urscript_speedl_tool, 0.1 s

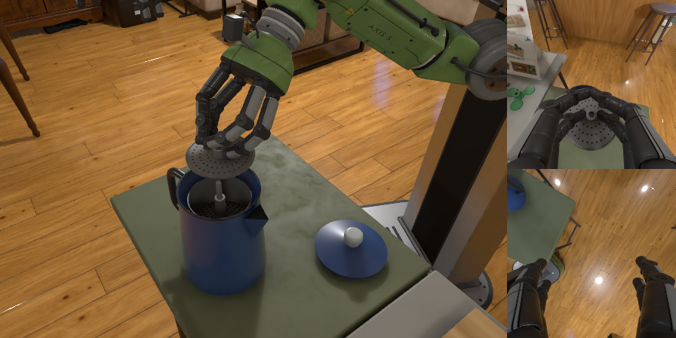R -248 259 745, -5 100 -8, -90 -1 43, 126, tips 18 -74 147, 18 74 147, -18 74 147, -18 -74 147. L -53 317 413, -52 67 -53, -72 0 70, 0, tips 18 5 146, 18 -8 146, -18 -15 146, -18 16 146. Camera 545, 0 66 75, 100 1 0

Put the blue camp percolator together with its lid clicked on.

speedl(in_tool([0.000, 0.000, 0.000, 0.00, 0.00, 0.00]), a=5) # right
rq_move(0) # right
set_thumb([0.000, 0.000, 0.000]) # right
set_index([0.000, 0.000, 0.000]) # right
set_middle([0.000, 0.000, 0.000]) # right
set_ring([0.000, 0.000, 0.000]) # right
speedl(in_tool([-0.025, -0.035, 0.083, 0.07, -0.03, -0.01]), a=5) # left
rq_move(255) # left
set_thumb([0.000, 0.000, 0.000]) # left
set_index([0.000, 0.000, 0.000]) # left
set_middle([0.000, 0.000, 0.000]) # left
set_ring([0.000, 0.000, 0.000]) # left
